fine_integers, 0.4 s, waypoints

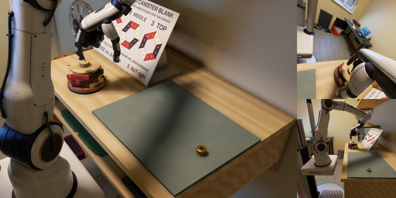R 400 287 154, 0 0 -100, -74 67 0, 70, tips 21 4 177, 21 129 178, 9 62 106, -14 57 94, -30 55 85. Base. Camera -53 -600 661, 50 65 -57, 80 -60 2
39980,28708,15449,12748,-28694,-61,6991,2117,436,17670,2110,12942,17811,855,6173,10569,-1391,5701,9365,-3012,5534,8457,0,0,0

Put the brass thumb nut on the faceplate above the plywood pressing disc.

41670,18606,14204,9190,-29949,87,4445,2116,2231,17674,2117,11079,17824,838,6163,10539,-1394,5690,9352,-2970,5533,8454,-3,11,0
